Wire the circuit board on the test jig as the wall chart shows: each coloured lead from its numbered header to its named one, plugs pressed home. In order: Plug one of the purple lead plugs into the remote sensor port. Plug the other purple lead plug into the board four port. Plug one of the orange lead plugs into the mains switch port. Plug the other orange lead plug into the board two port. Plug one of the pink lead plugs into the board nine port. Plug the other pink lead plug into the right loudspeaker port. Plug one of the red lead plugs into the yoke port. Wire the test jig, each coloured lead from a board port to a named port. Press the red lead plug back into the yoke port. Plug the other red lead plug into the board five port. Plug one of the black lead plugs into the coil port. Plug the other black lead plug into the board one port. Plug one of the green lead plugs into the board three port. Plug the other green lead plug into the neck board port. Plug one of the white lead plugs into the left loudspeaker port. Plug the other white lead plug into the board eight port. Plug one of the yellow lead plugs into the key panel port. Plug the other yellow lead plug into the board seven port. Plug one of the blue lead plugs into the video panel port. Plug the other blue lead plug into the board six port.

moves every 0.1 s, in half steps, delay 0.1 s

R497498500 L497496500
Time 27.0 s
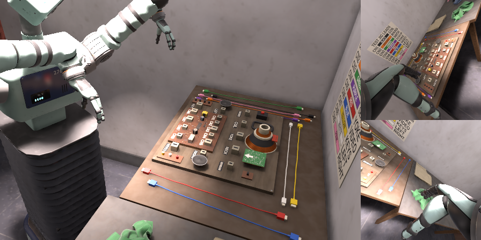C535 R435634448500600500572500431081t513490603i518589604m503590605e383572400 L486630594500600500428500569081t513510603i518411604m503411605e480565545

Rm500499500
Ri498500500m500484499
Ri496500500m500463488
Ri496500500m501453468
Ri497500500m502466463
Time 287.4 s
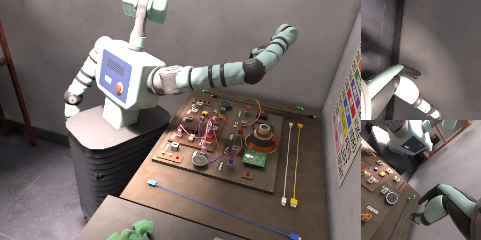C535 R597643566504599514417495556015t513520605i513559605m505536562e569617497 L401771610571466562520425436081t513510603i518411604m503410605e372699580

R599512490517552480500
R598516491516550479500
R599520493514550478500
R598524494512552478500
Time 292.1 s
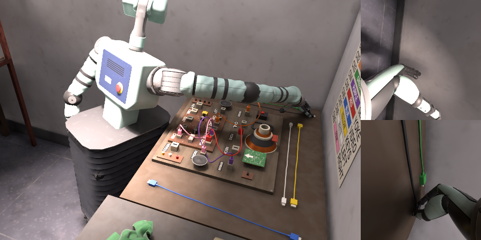C535 R671702562566570473538500592004t512529605i512554607m505536562e575648516 L401771610571466562520425436081t513510603i518411604m503410605e372699580

Rt502515495i504480493m500500497
R497498494
R496488496m500500497
R496470496
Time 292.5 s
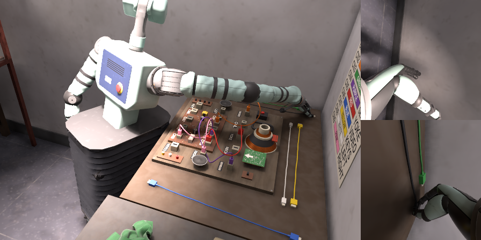C535 R670701561566570473538500592001t513530604i516552607m505537559e575647515 L401771610571466562520425436081t513510603i518411604m503410605e372699580

R494444497t501512496i500483494m500500497
R487420493501498501500t501508498i498488496
R482402487501494504500t502507498i499489496m500500497e495440463
R475394477503490509500t502510497i501488496
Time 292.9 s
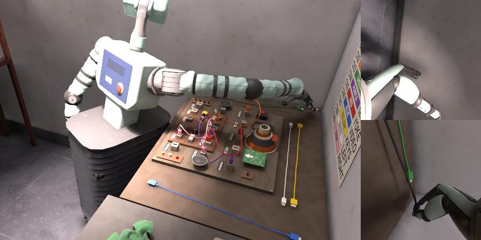C535 R669686560565571474536500593003t513529605i513551607m505537556e575637508 L401770610571466562520426436081t513510603i518411604m503410605e372699580

R465392467504486510500t502512496i502488496
R457396461504482513500t501514496i502487496m500501498
R448402455504478516500t502515495i503485495
R441410448504476518500t502516494i503484494
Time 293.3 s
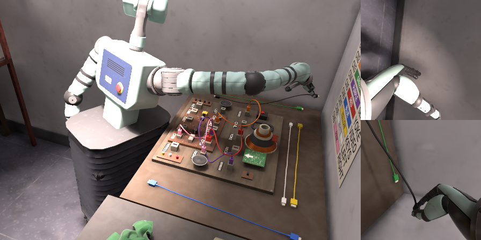C535 R660664552561577484524500597003t513529605i513551606m505538553e570626494 L401771610571466562520426436081t513510603i518411604m503410605e372699580

R436416445505474520500t502516494i503483494
R430424442504470521500t501515495
R426430441503468523500
R423438441500466525500
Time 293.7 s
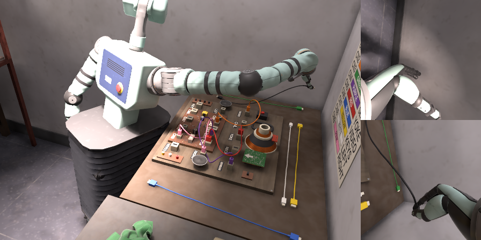C535 R645648540551586498503500600003t513529605i515551607m505538553e563619481 L401771610571466562520426436081t513510603i518411604m503410605e372699580

R417446441498464527500
R414454444497462528500
R412462446495460530500
R409472452492458532500
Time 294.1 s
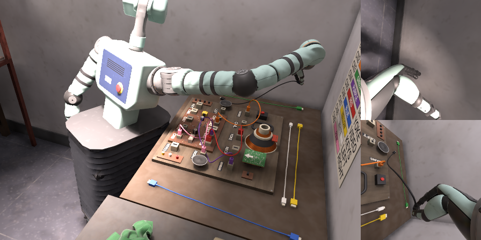C535 R626639527532594508475500597003t513529605i515551607m505538553e557616474 L401771610571466562520426436081t513510603i518411604m503410605e372699580

R407482459488456534500
R407494468484454532500t503515495
R407506476481450532500
R410522485478450532500
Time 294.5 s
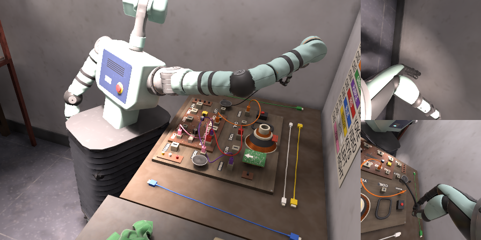C535 R606639520507600504444501583003t513529605i515551607m505538553e556616472 L401771610571466562520425436081t513510603i518411604m503410605e372699580

R412538496476452529500
R419556506476452527500
R429570513476454524500
R439584518476460518500
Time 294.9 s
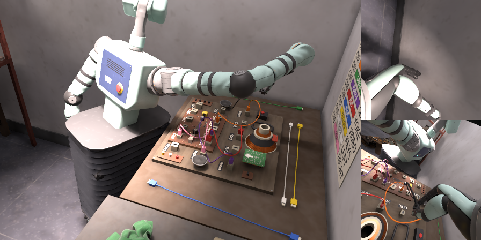C535 R588651520490598485418501557003t514529605i515551607m505538553e556617473 L401771610571466562520425436081t513510603i518411604m503410605e372699580

R449596519477466514500
R462600518483472511500e522514526
R474600514487478507500
R483586508490486504500
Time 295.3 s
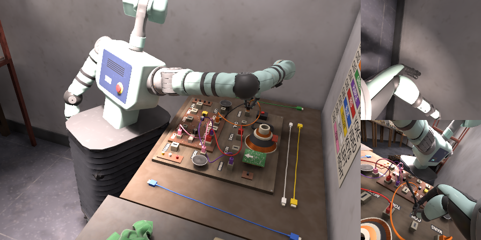C535 R580674523487594468407500538003t514529605i515551607m505538553e561621478 L401771610571466562520425436081t513510603i518411604m503410605e372699580

R490566504496494501500
R496542501500498500500
R496520501
R497506500t503514495i501485495
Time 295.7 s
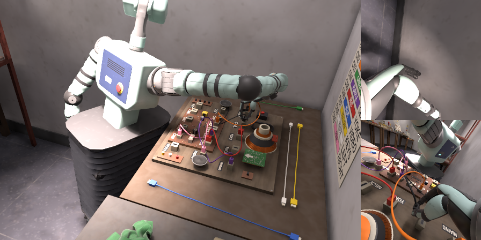C535 R579685523487593466406500535003t514529605i515551607m505538553e563624480 L401771610571466562520426436081t513510603i518411604m503410605e372699580

Rt503510497i500489497
Rt502508498i500490497
Rm500500501
Rt500509497i501490497
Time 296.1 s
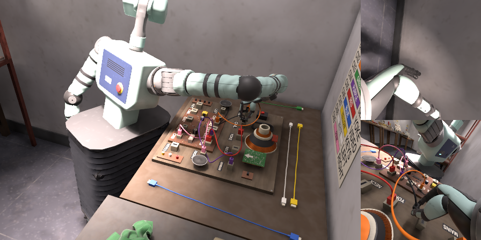C535 R579685523487593466406500535003t515528605i513551607m505538553e563624480 L401771610571466562520425436081t513510603i518411604m503410605e372699580

R499502504501500501500
R503512509503502503500
R503516509503502503500
R500516506
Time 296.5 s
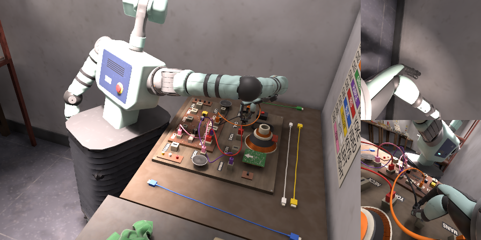C535 R579688524485593467407497536003t515529605i513551607m505538554e565625481 L401771610571466562520425436081t513510603i518411604m503410605e372699580

R500510506506500497500
R500500508513502496500t499509497m500500501
R501494510518502493500
R501494510520500492500
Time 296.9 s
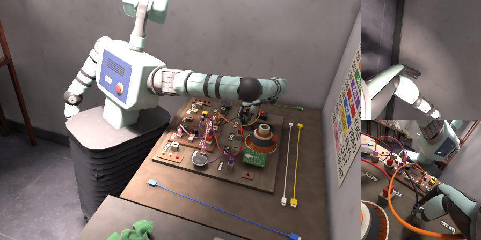C535 R580689526487596475407497536003t515529605i513551607m506538554e564625480 L401771610571466562520426436081t513510603i518411604m503410605e372699580

R500494508520500492500
R501494507518502493500
R500496506514500495500
R499496504510500496500
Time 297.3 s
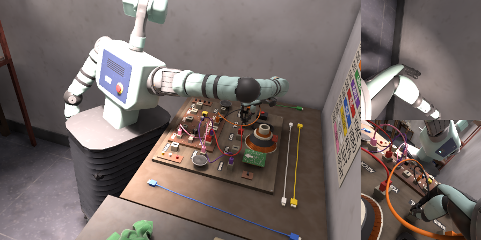C535 R581689528492599488407497536003t514529605i513551607m506538555e562624477 L401771610571466562520426436081t513510603i518411604m503410605e372699580

R499496504506500497500
R499494501t499508498i502489497
R499486501t499509498
R499476501t499510497i502487496
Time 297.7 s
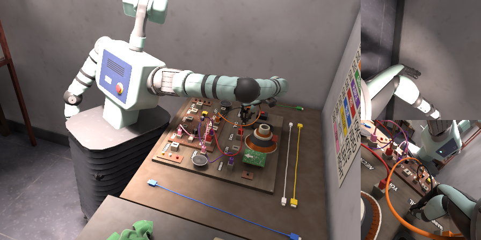C535 R581688529494599491407497536004t514528605i513551607m506538555e561624476 L401771610571466562520425436081t513510603i518411604m503410605e372699580

R499478504t499509497i501489496m500500499
R498488507i501490497
R501498507t500509498
R500502506m500500501
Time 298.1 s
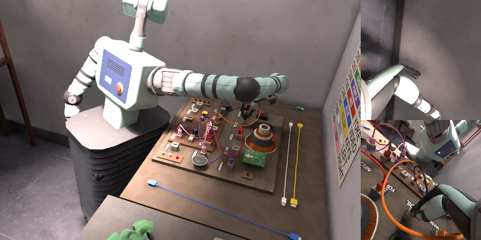C535 R582686530494599491407497536004t513528605i513550606m506538554e561623477 L401771610571466562520425436081t513510603i518411604m503410605e372699580

R499502504
hold
R497498500
hold
hold
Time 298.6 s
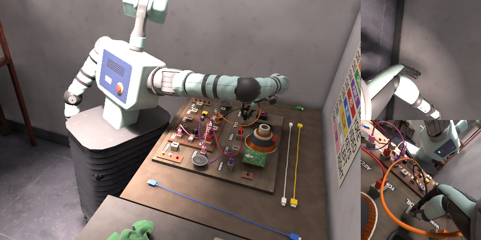C535 R582687530494599491407497536004t513528605i513550606m506538555e562624477 L401771610571466562520425436081t513510603i518411604m503410605e372699580

hold
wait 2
R496496499503498500500
R494496497504498499500
R496498499504498499500
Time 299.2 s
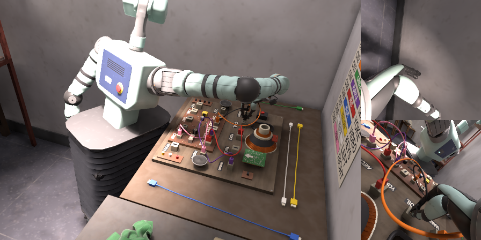C535 R581687530494600492406497535004t512528605i513550606m506538555e561623477 L401771610571466562520425436081t513510603i518411604m503410605e372699580

R497502500
R497504500500500500500
R497504500
hold
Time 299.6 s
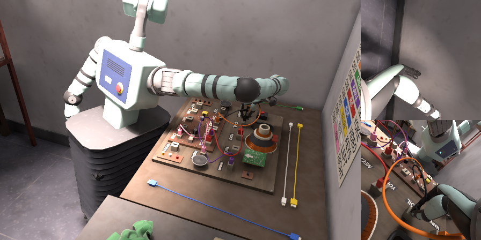C535 R581688530494600493406497535004t512528605i513550606m506538555e561624477 L401771610571466562520425436081t513510603i518411604m503410605e372699580

R497500500t501511497i502489497
Rt501512496i502487496m500500499
Rt502513496i503486495
Rt502517494i503482493
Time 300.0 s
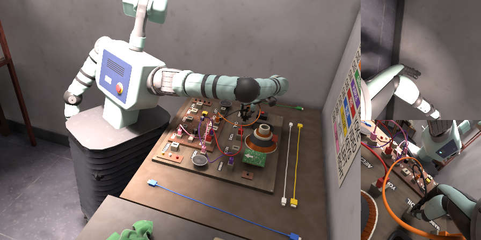C535 R581688530494600493406497535003t512528605i513550606m506538554e561624477 L401771610571466562520425436081t513510603i518411604m503410605e372699580

R497500500500502500500t503525490i504475488
R499500499500504500500t504529487i505471485m500500499
R500502497504502501500
R500504497
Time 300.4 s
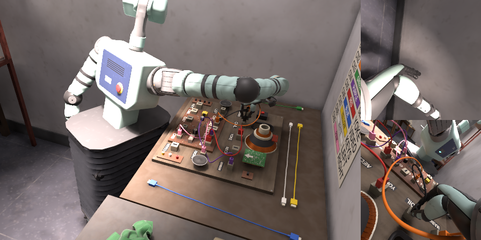C535 R581688530493600495407496536003t513528605i514549606m506538553e561624476 L401771610571466562520425436081t513510603i518411604m503410605e372699580

R499506499499502499500
R496508501494504497500
R499510501494502503500
R503510500497500511500
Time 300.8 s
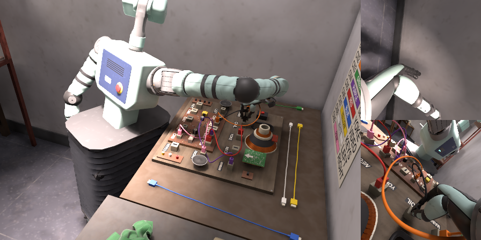C535 R581689530493599493407496538003t513528605i513549606m506538553e562624477 L401771610571466562520425436081t513510603i518411604m503410605e372699580

R504512496504502513500
R503512494508504509500
R497512494506504500500
R494510497503500492500
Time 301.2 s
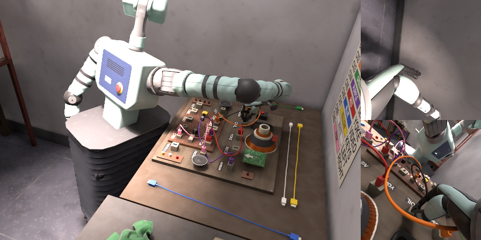C535 R582690530487599497409489539002t512529605i513550606m506538553e562625477 L401771610571466562520425436081t513510603i518411604m503410605e372699580

R493510498497498489500
R494510500492496489500
R499510499492496500500
R501510499496496510500
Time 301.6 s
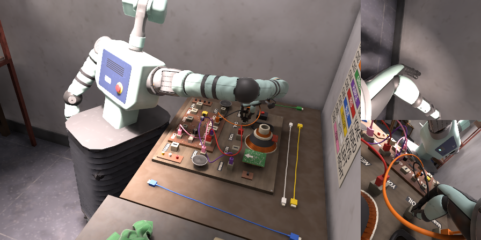C535 R581690530493599493407496537002t512529605i513549606m506538553e562625477 L401771610571466562520425436081t513510603i518411604m503410605e372699580

R500510497501496507500
R499510496504498499500
hold
hold
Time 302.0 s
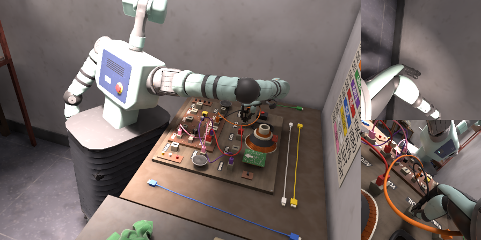C535 R581690530491599494407494536002t513529605i513549606m506538553e562625477 L401771610571466562520425436081t513510603i518411604m503410605e372699580

R499506499t502522491i504478490
R499500499500500500500t500508498i501492498
R497498500t500499500i500501500
R497494500t500499500i500501500
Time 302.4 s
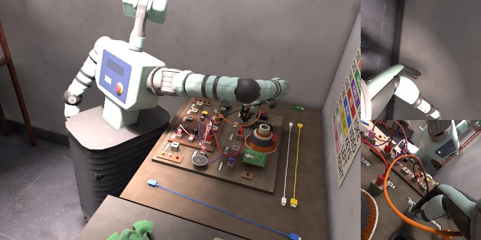C535 R581690530491599494407494536004t513527605i513551606m506538553e562625477 L401771610571466562520425436081t513510603i518411604m503410605e372699580

R497480497t500498500i500501500
R497458497t500498500i500501500
R497426500t500495500i499505499m500500501
R496398507501498499500t500493500i499508499m500499504
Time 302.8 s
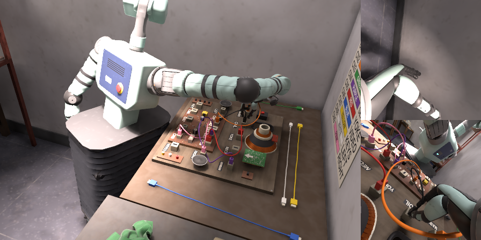C535 R581681530492599495407494536008t512524605i513553606m506538553e560622476 L401770610571466562520426436081t513510603i518411604m503410605e372699580

R491384517504494499500t500495499i500506499m500499503
R488382528509492497500m500499506
R485392548514486495500
R481408569518482493500m500500505e518484536
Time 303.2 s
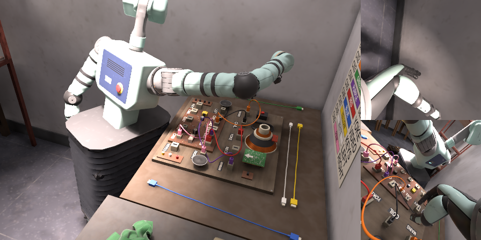C535 R580656537495600501404495529015t512520604i513559605m506536559e560619477 L401771610571466562520426436081t513510603i518411604m503410605e372699580

R476438590524478493500i500499500
R473468604528474492500
R470488610531472492500
R472502609533472493500
